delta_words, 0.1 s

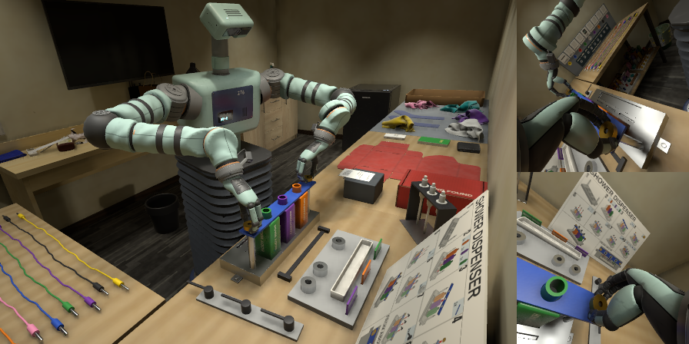R -42 388 593, 0 100 1, 54 1 -84, 20, tips 13 23 104, 21 55 105, 5 57 106. L 131 389 837, 0 100 0, 79 0 61, 21, tips 13 -23 104, 21 -57 105, 5 -56 105. Base. Camera 544, -2 40 92, 100 6 0

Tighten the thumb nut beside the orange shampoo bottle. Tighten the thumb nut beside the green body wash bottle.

R left 2 cw 27 close 15t502517495i498490497m499487495 L left 2 up 1 away 1 cw 27 close 15t502482494i498510497m500510496 B500500500
